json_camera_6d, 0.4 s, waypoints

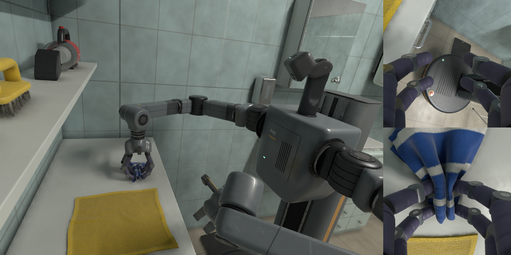R -238 205 993, -8 93 36, 95 -4 32, 24, tips 22 -27 174, 22 17 173, -22 20 174, -22 -28 174. L 71 267 703, -13 48 87, 78 -50 39, 45, tips 22 32 176, 22 -32 176, -22 -32 176, -22 32 176. Camera 1445, 11 -93 -35
{"right": {"position": [-0.238, 0.205, 0.993], "rotation": [-0.309, -0.362, 0.879, 0.948, -0.045, 0.315], "gripper": 0.024, "thumb": [0.022, -0.027, 0.174], "index": [0.022, 0.017, 0.173], "middle": [-0.022, 0.020, 0.174], "ring": [-0.022, -0.028, 0.174]}, "left": {"position": [0.071, 0.267, 0.703], "rotation": [-0.617, -0.726, 0.302, 0.775, -0.497, 0.390], "gripper": 0.045, "thumb": [0.022, 0.032, 0.176], "index": [0.022, -0.032, 0.176], "middle": [-0.022, -0.032, 0.176], "ring": [-0.022, 0.032, 0.176]}}

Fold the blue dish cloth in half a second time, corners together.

{"right": {"position": [-0.231, 0.208, 0.997], "rotation": [-0.301, -0.362, 0.882, 0.951, -0.042, 0.307], "gripper": 0.026, "thumb": [0.022, -0.026, 0.175], "index": [0.022, 0.018, 0.174], "middle": [-0.022, 0.022, 0.175], "ring": [-0.022, -0.032, 0.176]}, "left": {"position": [0.071, 0.267, 0.703], "rotation": [-0.618, -0.726, 0.302, 0.775, -0.497, 0.391], "gripper": 0.045, "thumb": [0.022, 0.033, 0.176], "index": [0.022, -0.033, 0.176], "middle": [-0.022, -0.032, 0.176], "ring": [-0.022, 0.033, 0.176]}}
